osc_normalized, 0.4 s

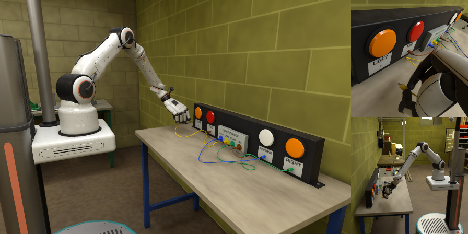R 693 247 57, 27 12 -96, 41 -91 0, 0, tips 29 53 155, 26 78 157, 9 64 89, -14 61 79, -31 59 72. Base. Camera 23 -972 452, 44 87 -24, 89 -45 1

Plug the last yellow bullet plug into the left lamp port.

[0.137, -0.034, -0.042, 0.057, -0.079, -0.436, 1.00, -0.010, 0.000, 0.000, 0.000, 0.000, 0.000, 0.000, 0.000, 0.000, 0.000, 0.000, 0.000, 0.000, 0.000, 0.000, 0.000, 0.000, 0.000]
